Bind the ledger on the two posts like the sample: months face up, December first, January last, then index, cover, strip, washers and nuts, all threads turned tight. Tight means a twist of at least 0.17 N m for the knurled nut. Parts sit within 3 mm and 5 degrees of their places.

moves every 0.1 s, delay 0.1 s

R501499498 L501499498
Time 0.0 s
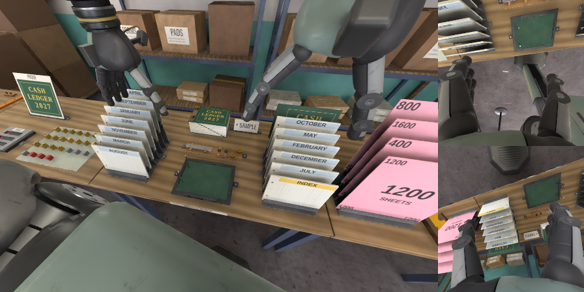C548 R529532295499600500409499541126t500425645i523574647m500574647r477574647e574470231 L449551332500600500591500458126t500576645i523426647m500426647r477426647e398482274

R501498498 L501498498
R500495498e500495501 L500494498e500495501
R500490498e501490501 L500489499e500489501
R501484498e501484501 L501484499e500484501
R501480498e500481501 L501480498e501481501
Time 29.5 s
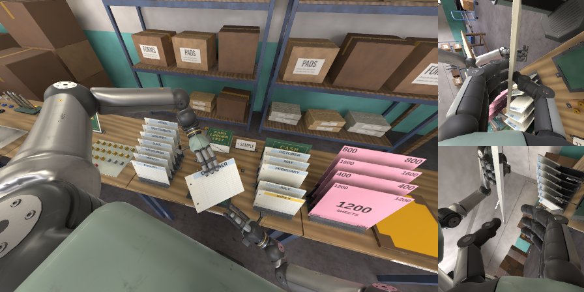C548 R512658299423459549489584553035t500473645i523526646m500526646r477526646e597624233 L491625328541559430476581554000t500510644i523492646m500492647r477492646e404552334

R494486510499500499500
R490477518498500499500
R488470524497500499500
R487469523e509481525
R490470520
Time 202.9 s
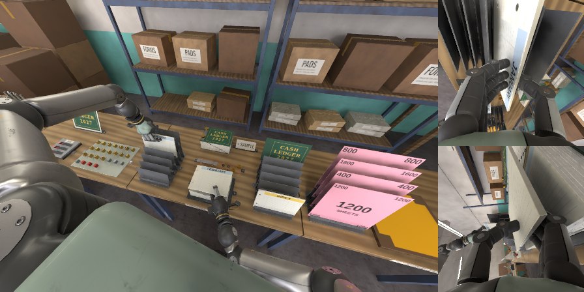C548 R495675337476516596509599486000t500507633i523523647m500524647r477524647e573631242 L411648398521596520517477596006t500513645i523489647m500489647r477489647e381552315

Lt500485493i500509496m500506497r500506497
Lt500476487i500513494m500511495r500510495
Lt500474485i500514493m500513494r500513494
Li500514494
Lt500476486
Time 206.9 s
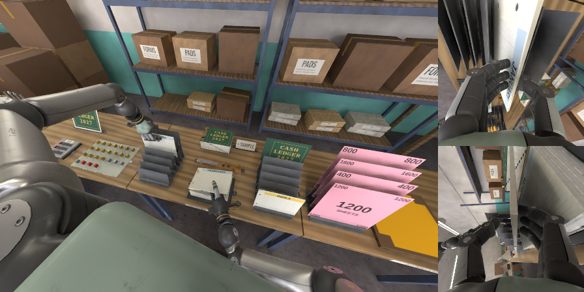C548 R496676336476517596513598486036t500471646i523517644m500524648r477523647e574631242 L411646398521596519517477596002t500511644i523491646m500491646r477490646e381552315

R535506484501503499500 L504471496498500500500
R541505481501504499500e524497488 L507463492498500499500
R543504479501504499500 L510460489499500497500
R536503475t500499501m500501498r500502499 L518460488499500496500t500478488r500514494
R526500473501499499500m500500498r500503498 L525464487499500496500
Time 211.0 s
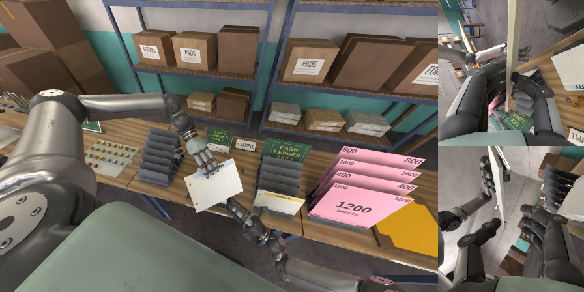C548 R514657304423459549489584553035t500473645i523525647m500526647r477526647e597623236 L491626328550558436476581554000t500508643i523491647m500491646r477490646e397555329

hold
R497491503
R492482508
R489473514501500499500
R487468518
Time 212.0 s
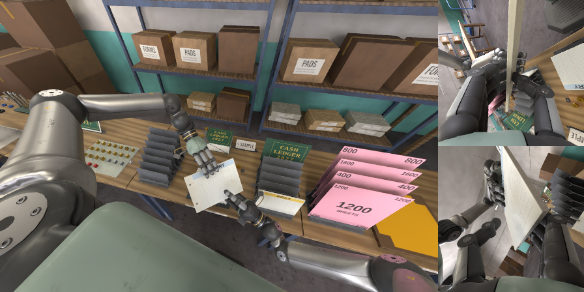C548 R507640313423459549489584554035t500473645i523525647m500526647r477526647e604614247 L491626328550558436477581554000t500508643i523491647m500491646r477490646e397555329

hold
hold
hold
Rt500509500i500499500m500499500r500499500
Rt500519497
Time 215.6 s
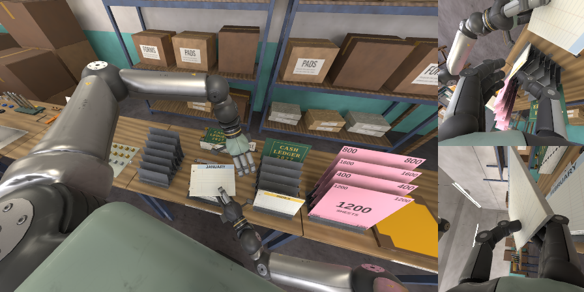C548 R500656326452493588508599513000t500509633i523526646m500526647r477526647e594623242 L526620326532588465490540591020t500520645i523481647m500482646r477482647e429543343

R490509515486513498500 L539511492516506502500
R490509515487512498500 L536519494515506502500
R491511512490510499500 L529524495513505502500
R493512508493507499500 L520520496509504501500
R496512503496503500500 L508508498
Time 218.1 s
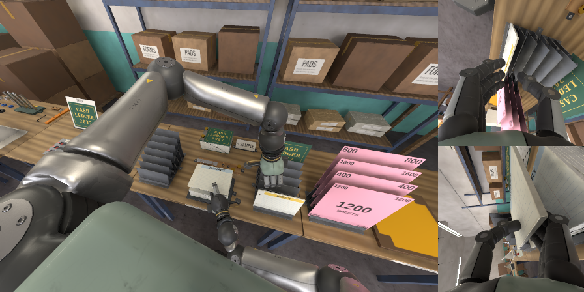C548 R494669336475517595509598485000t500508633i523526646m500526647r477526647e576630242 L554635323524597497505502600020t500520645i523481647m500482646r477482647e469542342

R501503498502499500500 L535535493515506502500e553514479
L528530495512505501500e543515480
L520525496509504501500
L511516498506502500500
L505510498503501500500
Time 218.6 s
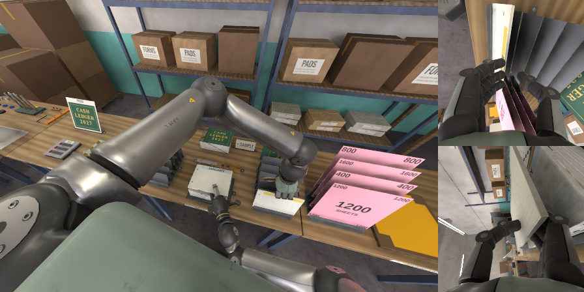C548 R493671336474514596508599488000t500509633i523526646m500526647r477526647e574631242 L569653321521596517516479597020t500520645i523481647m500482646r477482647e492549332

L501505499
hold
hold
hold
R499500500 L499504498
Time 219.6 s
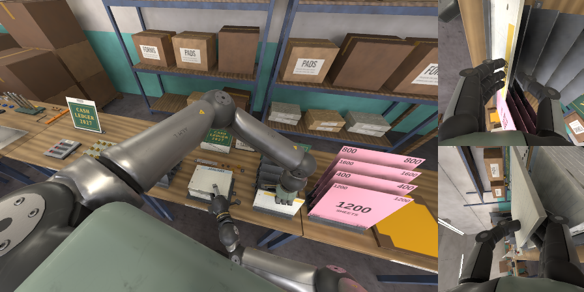C548 R494673337473515595509599486000t500508633i523526646m500526647r477526647e575631242 L571663319521596519517477596020t500520645i523481647m500482646r477482647e497556330

R499503499 L499511497
R499502499 L499506497
R499502499t500504495i500497500m500497500r500497498
Ri500496500m500496500r500496497
Rt500505494i500495500m500494499
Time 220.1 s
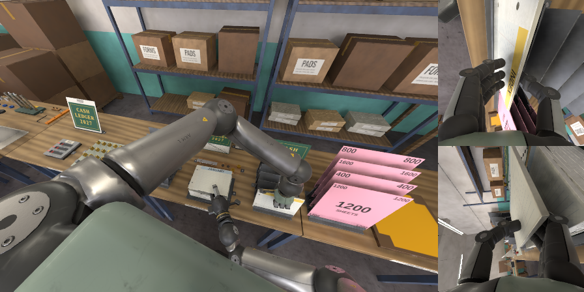C548 R493674337473516595509599486000t500509633i523526647m500526647r477526647e574631243 L571670318521596519517477596020t500520645i523481647m500482646r477482647e497561329

Rt500507493i500494499m500492499r500493497
Rt500509492i500493499m500490498r500491498
R499501499501500500500t500511491i500492498m500490498r500490499
hold
L498499500
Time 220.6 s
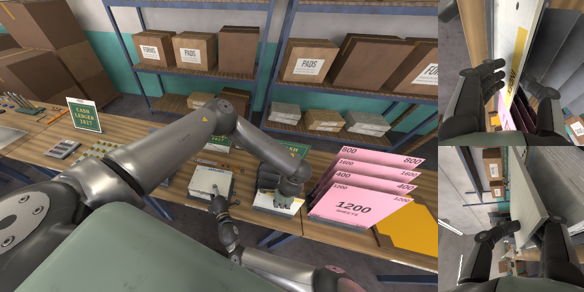C548 R493674337473516595509599486000t500507632i523525647m500525647r477526646e574631242 L571669318521596519517477596020t500520645i523481647m500482646r477482647e497560329

Rt500507494i500499499m500498499r500498500
Rt500508493i500498497r500497499
Rt500509493m500496498r500496499
Rt500510492m500494497r500493498
Rt500511491i500495498m500492497r500491498 Lt500498500i500503500m500502500r500503500
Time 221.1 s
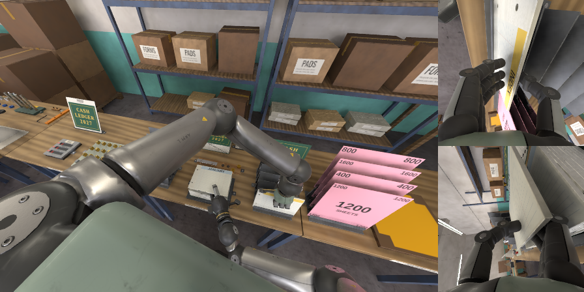C548 R493674337473516595510599486001t500509632i523526646m500527647r477527647e574631243 L571669318521596519517477596020t500520645i523481647m500482646r477482647e497560329

R500500498i500492498m500490497r500489497 Lt500495500i500506500m500505500r500506500
R500498498
R500495499 Lt500495500i500506500m500505500r500506500
R500493499t500505494i500496500m500496500r500497499 Lt500495500i500506500m500505500r500506500
R500494499i500494500m500494500r500495499 Lt500495500i500506500m500505500r500506500
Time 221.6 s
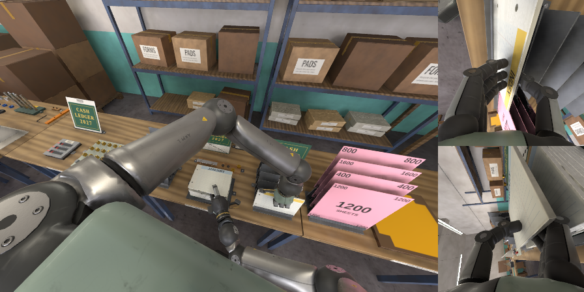C548 R493673337473516595510599486000t500509631i523527646m500527646r477527647e574631242 L571669318521596519517477596012t500516645i523487647m500487646r477487647e497560329

Rt500505495i500491500m500492501r500493499 Lt500495500i500506499m500505500r500502499
R499501500r500489499 Lt500500499i500501499m500505500
R499503500i500489499m500490499r500488498 Lt500494497i500504498m500503499r500506498
R499505499t500506494i500488497m500488497r500487497 Lt500484492i500509496m500507496r500511496
R499505499 Lt500475487i500514494m500512494r500515494
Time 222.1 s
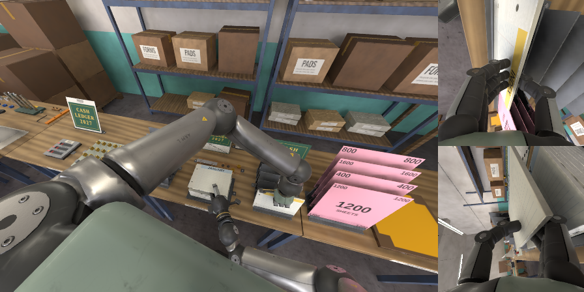C548 R494673337473515595509599487000t500508632i523526648m500526648r477526647e574631242 L571669318521596519517477596006t500514645i523490647m500491647r477490647e497560329

R500503499 Lt500474486i500515494m500513494r500515494
R500501499 Li500514494
Rt500510491i500500498m500500498r500500499
Rt500514489i500502498m500502498r500500498
Rt500517486i500504498m500504498
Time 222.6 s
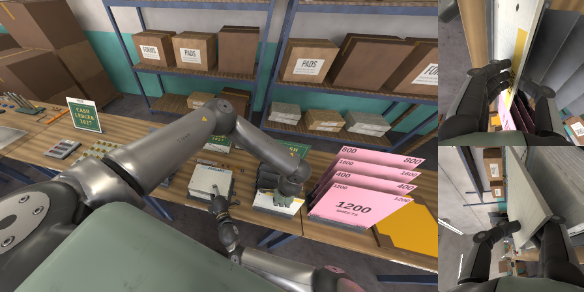C548 R494674337473516595509599486000t500507631i523524648m500525648r477525647e574631242 L571669318521596519517477596003t500512645i523492646m500492646r477492647e497560329

Rt500517486i500502498m500501498r500496498
Rt500516485i500497497m500496497r500492497
R500503497t500512488i500490497m500489497r500486497
R500501497
R501499497e503499503
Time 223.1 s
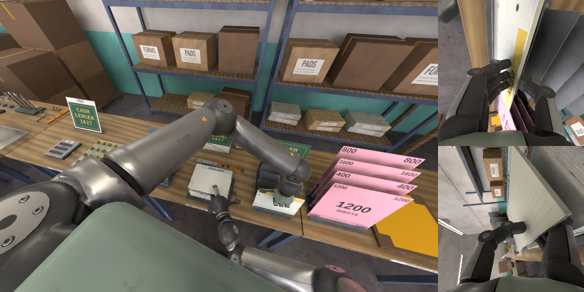C548 R493673338473516595509599486000t500515627i523532646m500532646r477532646e574631243 L571669318521596519517477596003t500512645i523492646m500492646r477492647e497561329

R500496498t500495500
R500494499t500491502r500486498
Rt500490502i500490498m500490498r500488498
R500499499t500492501i500493499m500493499r500492499
R499502499t500500497i500494499m500494499
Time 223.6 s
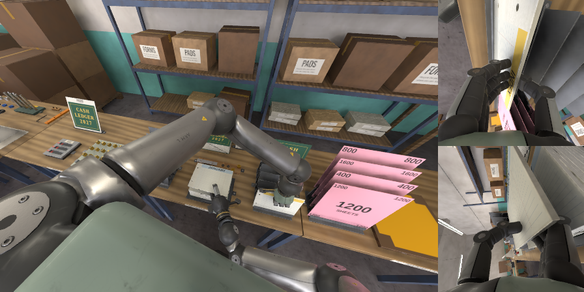C548 R494671337474516595509599486002t500507629i523527645m500526645r477526646e575630243 L571669318521596519517477596003t500512645i523492646m500492646r477492647e497560329

R498504499t500504496i500495500m500496500r500497500
R499505500
R499504500
R499502499
hold
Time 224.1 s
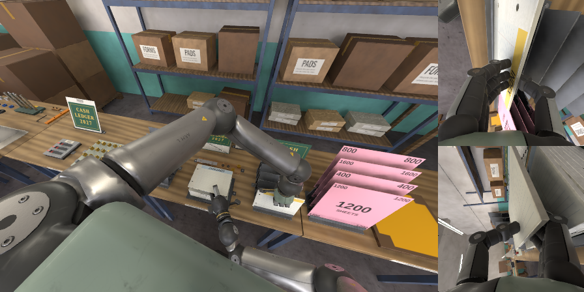C548 R493673337473515595509599487000t500507628i523524646m500524646r477524647e574630243 L571669318521596519517477596003t500512645i523492646m500492646r477492647e497560329

Rt500501499i500498499
Rm500498500
hold
hold
R500499500
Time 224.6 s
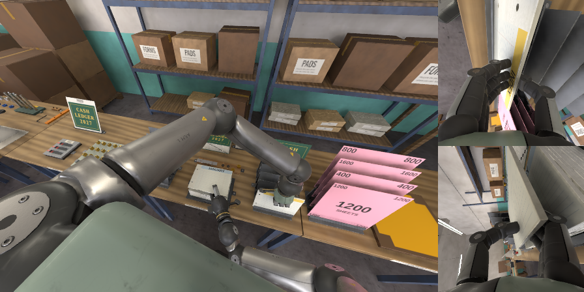C548 R493674337473516595510599486001t500505628i523523646m500524646r477524647e574630243 L571669318521596519517477596003t500512645i523492646m500492646r477492647e497560329

R500497500
R500494499
R499492499
R499494499
Rr500496499
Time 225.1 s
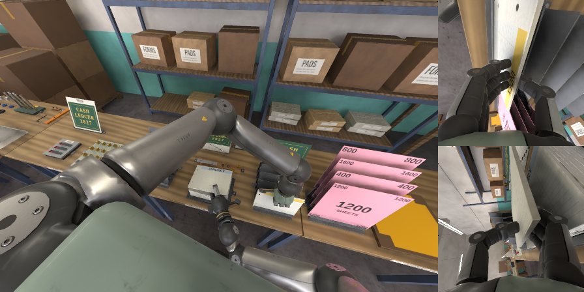C548 R493672337473516595509599486001t500506628i523524646m500524646r477524647e575630243 L571669318521596519517478596003t500512645i523492646m500492646r477492647e497560329

R499501498r500495499
R499503498i500496499r500494499
R499505499t500501499
R499505500
R499503499
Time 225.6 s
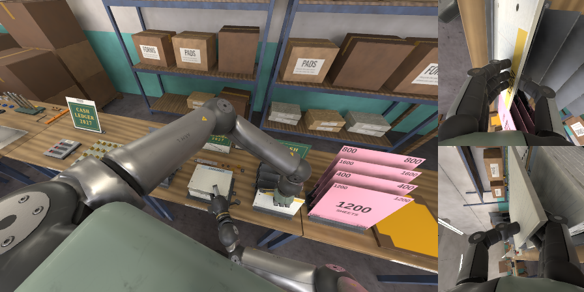C548 R493673337473515595509599487000t500506627i523524646m500524646r477523647e574630243 L571669318521596519517477596003t500512645i523492646m500492646r477492647e497560329

R500502499r500496499
Rm500499500
Rr500496499
Rt500502498i500499499
hold
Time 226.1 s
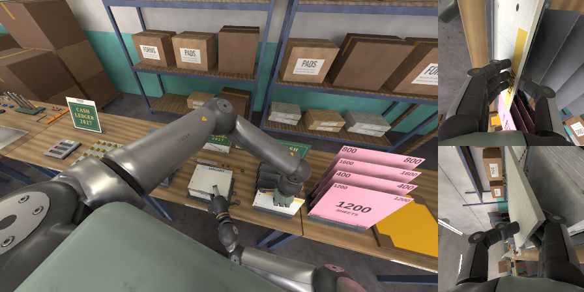C548 R493674337473516595509599486000t500506628i523522646m500524646r477523647e574631243 L571669318521596519517477596003t500512645i523492646m500492646r477492647e497560329

R500500499
R500498499
R500496499
R500493499
R500491499
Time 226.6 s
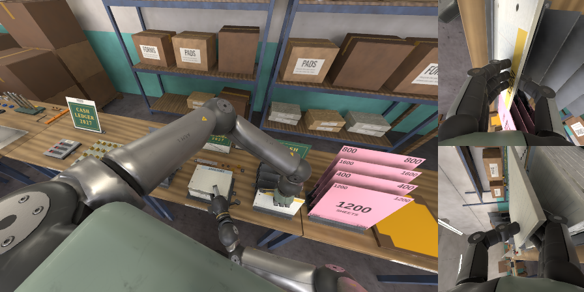C548 R493673337473516595509599486000t500506627i523524646m500524647r477523647e574630243 L571669318521596519517478596003t500512645i523492646m500492646r477492647e497560329

R500492499i500496499
R500495499500500501500r500496499
Ri500497499
hold
hold
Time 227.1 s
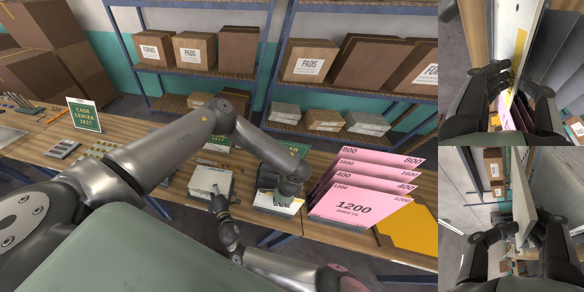C548 R494670337473516595508599486002t500505628i523524646m500524647r477523647e576630243 L571669318521596519517477596003t500512645i523492646m500492646r477492647e497560329

hold
R499499499502500500500
R499500499503500500500
R499501498504500501500
R500502498505500501500
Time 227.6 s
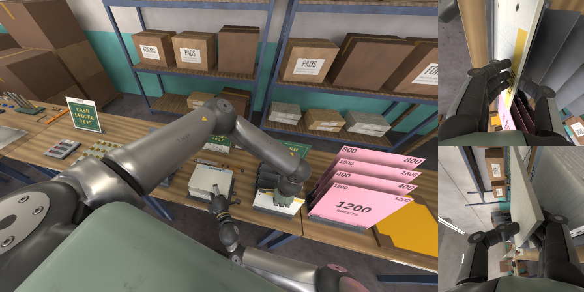C548 R494671337473514595508599488001t500506627i523525646m500524647r477524647e575630243 L571669318521596519517477596003t500512645i523492646m500492646r477492647e497560329

R500502498505500500500
R499502498505500500500
R499501499
R499501499
hold
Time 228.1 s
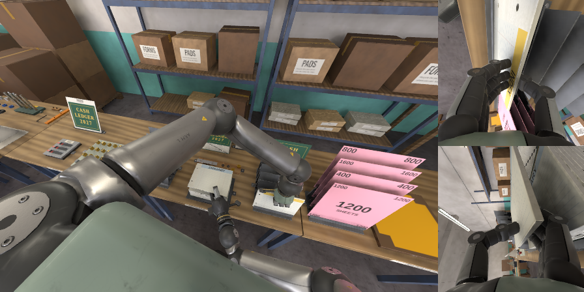C548 R494672336473506596508600496001t500506627i523525646m500524647r477524647e572632242 L571669318521596519517477596003t500512645i523492646m500492646r477492647e497560329

hold
hold
R499499500500499500500
R499500500499499500500
R500501500 Li500513495m500513494r500514494
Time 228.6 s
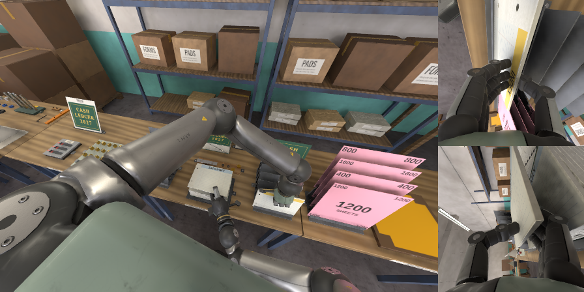C548 R493672336472506596508600496001t500506627i523525646m500524647r477524647e572631242 L571669318521596519517477596003t500512645i523492646m500492646r477492647e497560329

R500502501499500499500
R499504500
R499505500
R500506500
R500506499500499500500r500497499
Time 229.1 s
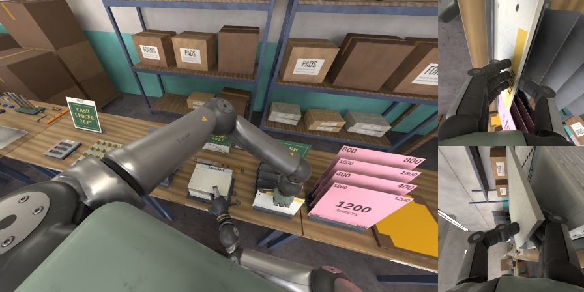C548 R493673337472509596509599493000t500506627i523523646m500523647r477524647e572631243 L571669318521596519517477596003t500512645i523492647m500492646r477492647e497560329

hold
R500505500501500500500i500501499
Rt500501500
hold
hold
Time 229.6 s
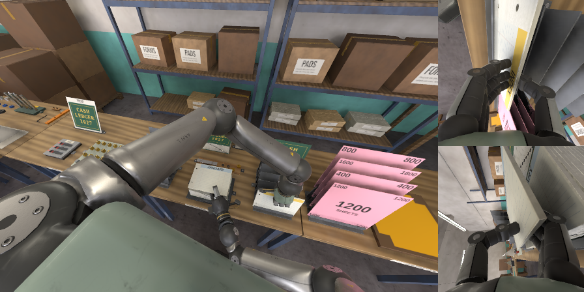C548 R493673337472510595510599492000t500506627i523521645m500522647r477524647e573631243 L571669318521596519517477596003t500512645i523492647m500492646r477492647e497560330

R500503499
R500500498
R500498498
R500496499
R500496499m500498499r500496499
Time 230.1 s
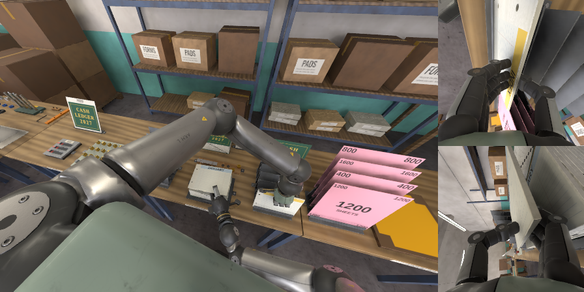C548 R493673337472510595510599492001t500506627i523523645m500524647r477524647e573631243 L571669318521596519517478596003t500512645i523492647m500492646r477492647e497560329

Ri500497499m500497499
R500500499i500495499m500495499r500497499
R499503499i500494499m500494499
R499505499
R499506499
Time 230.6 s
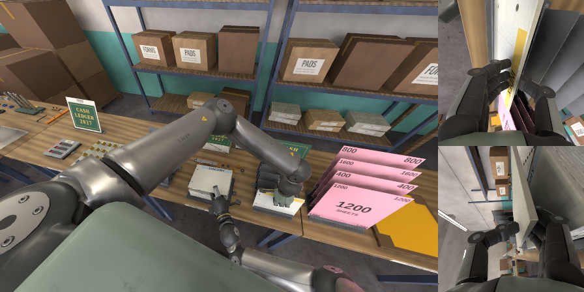C548 R494673337472509596509599493001t500505627i523524645m500524647r477525647e573631242 L571669318521596519517477596003t500512645i523492647m500492646r477492647e497560329

hold
R499505500 L499499500
Rr500496500
Rt500501500m500498499r500495500
Ri500501500
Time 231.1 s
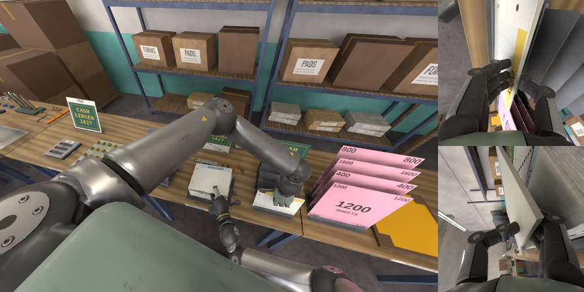C548 R494674337472510595510599492000t500506627i523520645m500521647r477524647e573631243 L571669318521596519517477596003t500512645i523492647m500492646r477492647e497560330

Rr500496499
hold
R499503499
R499501499
R499499499
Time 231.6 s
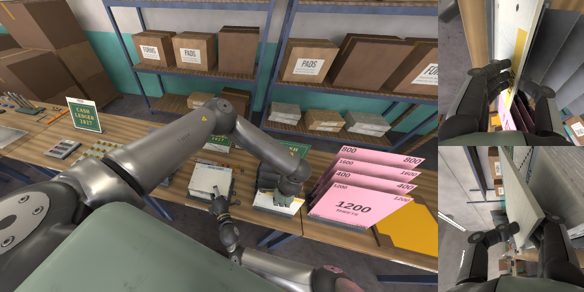C548 R494674337472510595510599492000t500505627i523520646m500521647r477523647e573631243 L571669318521596519517477596003t500512645i523492647m500492646r477492647e497560330

R499496499
R499495499
R499496499501501501500i500498499
R499498498i500497499
R499501498501501500500
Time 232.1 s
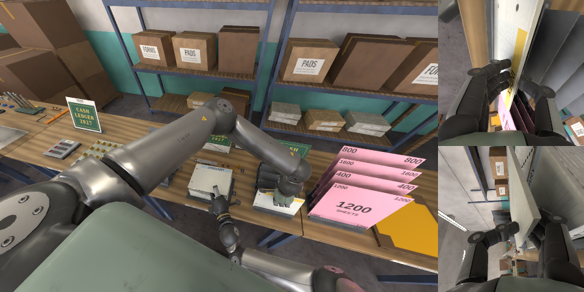C548 R494672337472510596509599493000t500505628i523523646m500523647r477524647e573631242 L571669318521596519517478596003t500512645i523492647m500492646r477492647e497560329

R499504499
R499505500
R499505499
R499505500
Rm500497499
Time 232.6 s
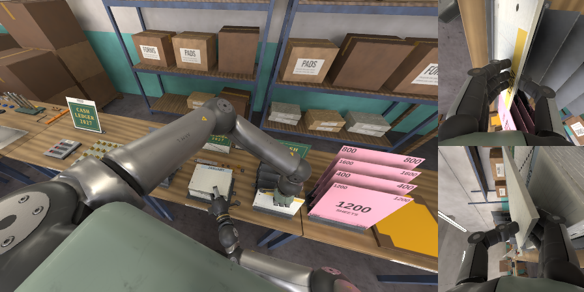C548 R493673337473509596510599493000t500505628i523521646m500523647r477524647e572632242 L571669318521596519517477596003t500512645i523492647m500492646r477492647e497560330

R499504500i500501499m500498499
hold
Rr500497499
Ri500500499
R500503499
R500501499
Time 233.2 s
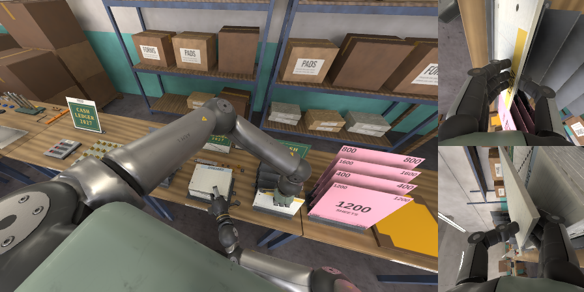C548 R493674337473510596510599492000t500505628i523520646m500522647r477524647e572632242 L571669318521596519517477596003t500512645i523492647m500492646r477492647e497560330

R500498500
R500496499
R499495499m500497499r500495499e500498503
R499496498i500497499e499498503
R499498498501501501500r500494499e498500501 Li500513494m500513493r500513494
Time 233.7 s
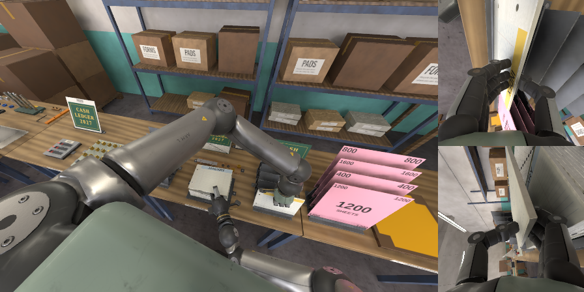C548 R494673336473510596510599493001t500505628i523523646m500524647r477525647e572631242 L571669318521596519517478596003t500512645i523492647m500492646r477492647e497560329

R499502498
R498503499
R499505500
R500506499
R499505499m500498499
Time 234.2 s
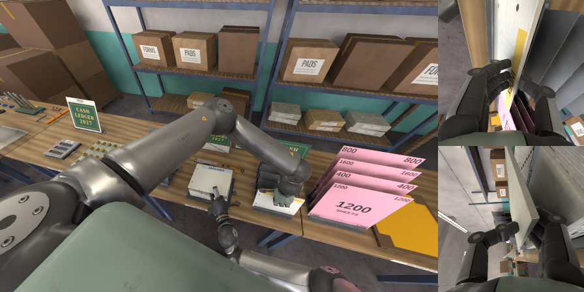C548 R493673336474509596509599493000t500505628i523521646m500523647r477524647e571632242 L571669318521596519517477596002t500512645i523492647m500492645r477492647e497560329

Ri500500499r500496499
Rt500501500
hold
hold
hold
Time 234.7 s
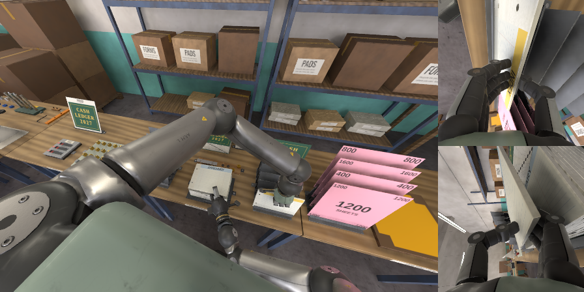C548 R493674336474510596510599492000t500505628i523519646m500522646r477524647e571631243 L571669318521596519517477596002t500512645i523492647m500492645r477492647e497560329

R500503499500500501500
R500503500499500502500
R500502500497500502500
R500501500495500502500
R500500500495500502500
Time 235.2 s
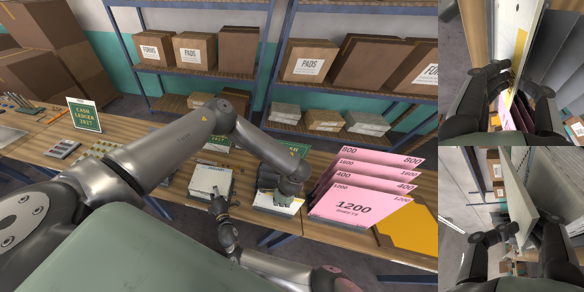C548 R494674337474513596509599489000t500505628i523520646m500522646r477524647e573631243 L571669318521596519517477596002t500512645i523492647m500492645r477492647e497560329

R500499499495500502500r500495499
R500499499495500502500i500498499m500497499r500494499
R499498499496500502500
R499497499498500501500m500497499 Lt500475485m500512495r500513495
Rr500495499
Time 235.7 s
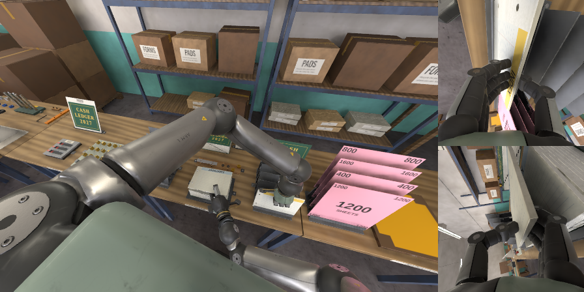C548 R494674337473522594506597479001t500505628i523523646m500523646r477523648e576630243 L571669318521596519517477596002t500512645i523492647m500492645r477492647e497560329

hold
hold
R499502500500501499500
R499505500499501498500
R499504499
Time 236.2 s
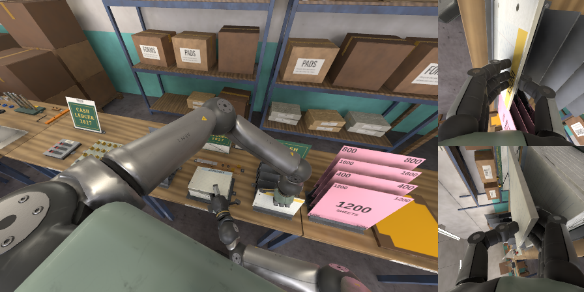C548 R493674337474523594507597478001t500505629i523523646m500523646r477523648e576630243 L571669318521596519517478596002t500512644i523492647m500492646r477491647e497560329

R499504499500499499500
Ri500498499m500498499r500496499
hold
Rm500499500
R500502499501500500500
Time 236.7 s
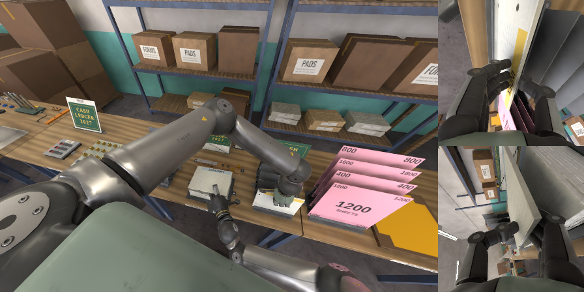C548 R493675337474525593509597476000t500505628i523521646m500523646r477523648e576630244 L571669318521596519517477596002t500512644i523492647m500492646r477491647e497560329

hold
Rt500491505i500498501m500499500r500501500
Rt500483508i500497502r500500501
Rt500479511i500495502m500500499r500499500
Rt500479509i500495501m500501500r500499500
R499501500t500483504i500495499r500500499
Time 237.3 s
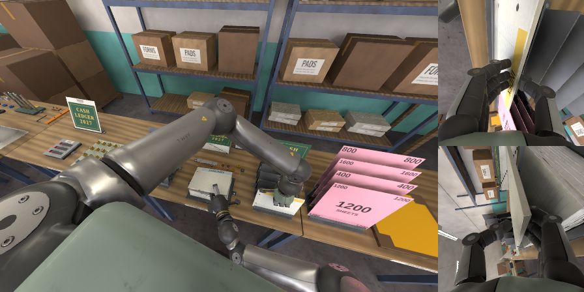C548 R493675337474525593509597477013t500490637i523519648m500520645r477523648e576630243 L571669318521596519517478596002t500512644i523492647m500492646r477491647e497560329

Rt500492501i500497498
Rt500498499i500502498
Rt500502498i500506498r500501500
Rt500502499i500506498
Ri500507498
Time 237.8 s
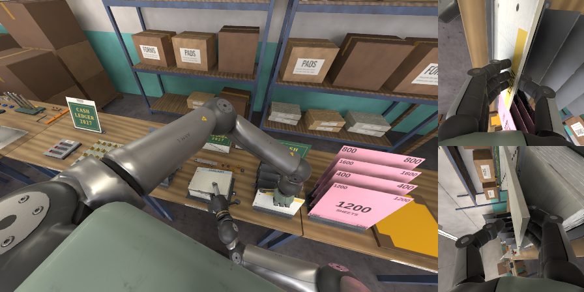C548 R493675337474525593508597477023t500480638i523519646m500521646r477523647e576630244 L571669318521596519517478596002t500512644i523492647m500492646r477491647e497560329

Ri500506499
Ri500506501
Ri500504503
Ri500500502
R503503496i500497502 L500496500
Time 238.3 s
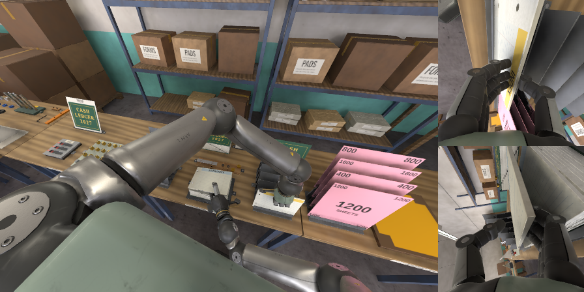C548 R493675337474525593509597477024t500481638i523522647m500523646r477523647e576630244 L571669318521596519517478596002t500512644i523492647m500492646r477491647e497560329

R509502495501501501500i500495501 L500492500500500500500
R519502491501503500500i500494500 L499483499499500500500
R529501486500503500500i500494498 L498474498499500500500e495481505
R535501483500503500500i500495497 L495466496499500500500e495476504
R539501481501504500500i500500498 L492461493
